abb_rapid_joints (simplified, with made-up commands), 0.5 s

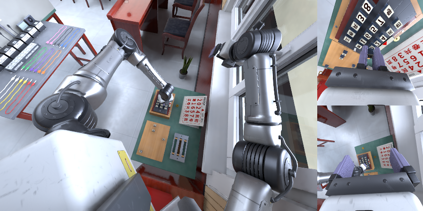R joints 79 -12 -59 57 56 -77 28, 632 206 518, 35 45 -82, 57 -80 -19, 94. L joints 75 51 -123 106 64 -51 -42, 405 291 139, 0 -1 -100, 95 -32 0, 16. Torso joints 512. Base. Head 57 68. Camera 191 48 875, 20 31 -93, 84 -54 0
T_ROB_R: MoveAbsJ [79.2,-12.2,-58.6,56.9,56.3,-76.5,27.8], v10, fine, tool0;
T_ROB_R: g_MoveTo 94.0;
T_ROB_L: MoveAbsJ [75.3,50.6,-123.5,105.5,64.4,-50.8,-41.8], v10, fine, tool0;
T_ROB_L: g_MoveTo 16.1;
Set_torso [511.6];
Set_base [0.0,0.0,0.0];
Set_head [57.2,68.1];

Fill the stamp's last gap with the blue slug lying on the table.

T_ROB_R: MoveAbsJ [79.2,-12.2,-58.6,56.9,56.3,-76.7,27.8], v10, fine, tool0;
T_ROB_L: MoveAbsJ [78.0,58.9,-123.9,97.4,75.0,-47.5,-91.7], v300, fine, tool0;
T_ROB_L: g_MoveTo 7.1;
Set_torso [510.6];
Set_base [-0.1,-0.1,0.0];
